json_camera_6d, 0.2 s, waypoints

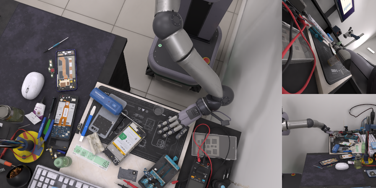R 132 119 908, -38 42 82, -80 30 -52, 24, tips 47 87 63, 22 121 81, 3 127 88, -15 122 82. Camera 912, -1 -24 -97
{"arm": {"position": [0.132, 0.119, 0.908], "rotation": [0.470, 0.855, -0.221, -0.796, 0.302, -0.524], "gripper": 0.024, "thumb": [0.047, 0.087, 0.063], "index": [0.022, 0.121, 0.081], "middle": [0.003, 0.127, 0.088], "ring": [-0.015, 0.122, 0.082]}}

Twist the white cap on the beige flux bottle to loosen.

{"arm": {"position": [0.134, 0.120, 0.920], "rotation": [0.357, 0.907, -0.225, -0.842, 0.208, -0.497], "gripper": 0.025, "thumb": [0.047, 0.087, 0.063], "index": [0.022, 0.121, 0.082], "middle": [0.004, 0.129, 0.084], "ring": [-0.015, 0.122, 0.082]}}
